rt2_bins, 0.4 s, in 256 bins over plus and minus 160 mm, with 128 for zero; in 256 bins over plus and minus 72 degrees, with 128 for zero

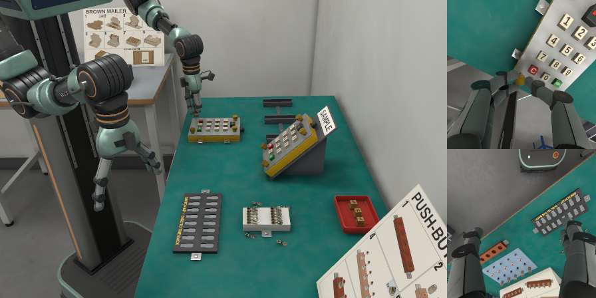R 477 -203 202, 0 0 -100, 0 100 0, 126, tips 0 -75 146, 12 74 147, -12 74 147. L 186 328 66, 0 0 -100, 88 -48 0, 8, tips 0 13 145, 12 -12 147, -12 -11 147. Base. Camera 1031 -570 679, -53 66 -54, 79 61 -4

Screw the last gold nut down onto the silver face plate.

0 128 128 128 128 128 128 0 128 128 128 128 128 128 128 128 128 128 127 123 128 128 128 255 128 128 128 128 128 128 128 128 128 128 128 128
